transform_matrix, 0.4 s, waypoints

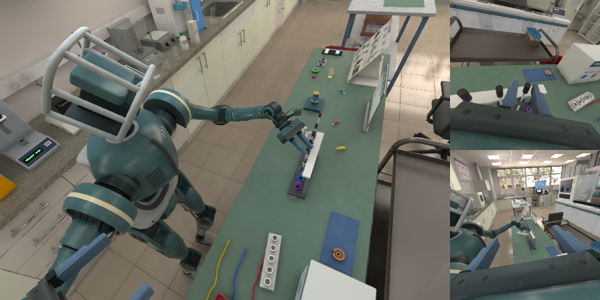R 309 -332 601, 38 92 -10, 92 -36 15, 110. L 588 264 230, 75 -47 -46, -53 -85 0, 27. Base. Camera 512 -354 924, -27 60 -75, 95 28 -12
right matrix: -0.101 0.920 0.378 0.309 0.153 -0.361 0.920 -0.332 0.983 0.151 -0.105 0.601; gripper: 0.110
left matrix: 0.393 -0.532 0.750 0.588 -0.247 -0.847 -0.471 0.264 0.886 0.000 -0.465 0.230; gripper: 0.027
base: 0.000 0.000 0.000

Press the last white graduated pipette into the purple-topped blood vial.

right matrix: -0.101 0.920 0.378 0.308 0.153 -0.361 0.920 -0.332 0.983 0.151 -0.104 0.601
left matrix: 0.426 -0.432 0.795 0.559 -0.199 -0.902 -0.383 0.330 0.883 0.005 -0.470 0.249
